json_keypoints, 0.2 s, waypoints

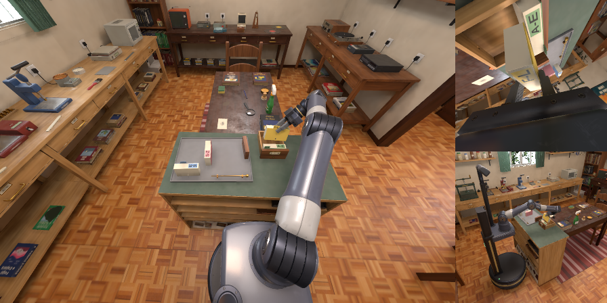R 638 -105 1026, -18 69 -70, -97 -2 23, 33. Base. Head 1 51. Camera 18 154 1598, 62 1 -78, 2 -100 0
{"arm": {"points": [659.7, -187.4, 1110.5, 664.4, -104.2, 1020.1, 612.5, -105.2, 1032.3]}, "base": [0.0, 0.0, 0.000], "head": [0.021, 0.898]}

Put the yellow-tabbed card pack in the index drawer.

{"arm": {"points": [659.7, -187.7, 1090.6, 660.5, -104.5, 1001.2, 616.5, -105.2, 1011.5]}, "base": [-0.1, 0.1, 0.000], "head": [0.020, 0.896]}
